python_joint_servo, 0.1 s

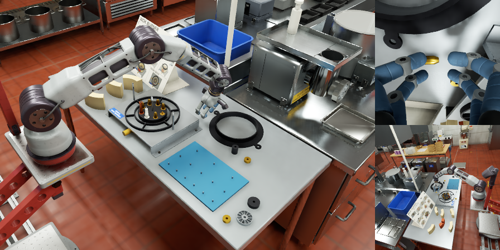R joints 18 62 67 21 59 142, 949 -140 37, 0 32 -95, -99 -14 -5, 26, tips 19 -21 131, 18 21 131, -18 23 147, -18 -23 147. Torso joints 432. Base. Camera 31 -988 1012, 52 55 -65, 74 -67 3
arm.servo_j([0.314, 1.075, 1.168, 0.360, 1.029, 2.472])
arm.gripper.move(0.026)
arm.move_thumb(0.019, -0.021, 0.131)
arm.move_index(0.018, 0.021, 0.131)
arm.move_middle(-0.018, 0.023, 0.147)
arm.move_ring(-0.018, -0.023, 0.147)
torso.move(0.432)
base.move(0.000, 0.000, 0.000)

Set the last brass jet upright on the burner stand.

arm.servo_j([0.310, 1.057, 1.206, 0.358, 0.984, 2.141])
arm.move_index(0.018, 0.021, 0.130)
arm.move_ring(-0.018, -0.024, 0.147)
